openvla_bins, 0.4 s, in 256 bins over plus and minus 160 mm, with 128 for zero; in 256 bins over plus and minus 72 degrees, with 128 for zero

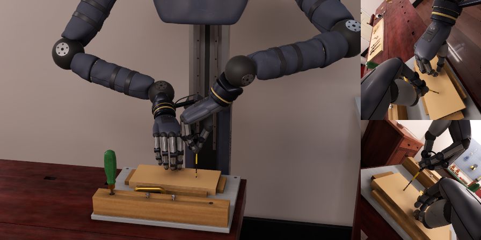R -10 116 1420, 7 100 -3, 14 -3 -99, 2, tips 14 38 124, 21 55 125, 4 55 125, -12 56 122, -27 58 110. L 43 62 1357, 3 94 34, 99 3 -15, 0, tips 13 -45 122, 21 -43 123, 7 -49 123, -12 -47 122, -28 -49 109. Base. Camera 652, -1 -93 -36

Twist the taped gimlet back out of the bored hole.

128 128 128 128 128 128 42 129 130 129 128 128 128 128 128 128 128 128 128 128 128 128 124 128 126 127 58 102 0 129 127 128 128 127 129 128 128 128 128 128 128 128 128 128 128 128 128
